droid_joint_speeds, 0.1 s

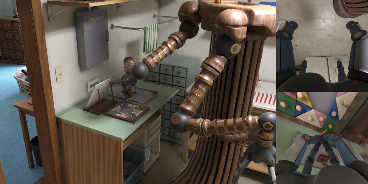R joints -26 63 112 115 -55 -84 -34, 438 -517 78, 1 -1 -100, 45 -89 1, 9, tips 0 -13 179, 14 0 178, 0 15 179, -14 0 179. L joints 10 38 103 130 -40 -113 -45, 80 622 136, 0 0 -100, 0 -100 0, 195, tips 0 110 179, 110 0 179, 0 -110 179, -110 0 179. Torso joints 565. Base. Camera 823 1430 959, -21 -89 -39, -97 23 1

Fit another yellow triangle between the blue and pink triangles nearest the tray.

[-0.38, 0.36, 0.27, 0.04, -0.18, 0.37, 1.26, 1.00, 0.000, 0.000, 0.000, 0.000, 0.000, 0.000, 0.000, 0.000, 0.000, 0.000, 0.000, 0.000, -0.01, 0.00, 0.02, 0.00, 0.01, 0.01, 0.00, 0.00, 0.000, 0.000, 0.000, 0.000, 0.000, 0.000, 0.000, 0.000, 0.000, 0.000, 0.000, 0.000, 0.006, 0.000, 0.000, 0.00]
